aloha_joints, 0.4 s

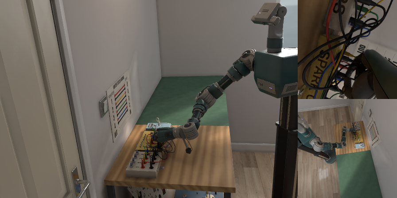R joints 47 18 -69 72 -23 -93 24, 643 -196 77, 7 -93 -37, 100 7 3, 0, tips 16 38 106, 19 52 108, 7 44 63, -10 41 57, -22 41 52. Torso joints 796. Base. Camera 1123 1205 851, -28 -89 -34, -94 33 -8
[0.819, 0.321, -1.199, 1.263, -0.406, -1.625, 0.414, 0.00, 0.016, 0.038, 0.106, 0.019, 0.052, 0.108, 0.007, 0.044, 0.063, -0.010, 0.041, 0.057, -0.022, 0.041, 0.052, 0.796, 0.000, 0.000, 0.000]

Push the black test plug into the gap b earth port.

[0.803, 0.310, -1.206, 1.225, -0.409, -1.601, 0.435, 0.00, 0.020, 0.056, 0.095, 0.023, 0.036, 0.096, 0.007, 0.045, 0.063, -0.010, 0.042, 0.056, -0.022, 0.042, 0.051, 0.795, 0.000, 0.000, 0.000]
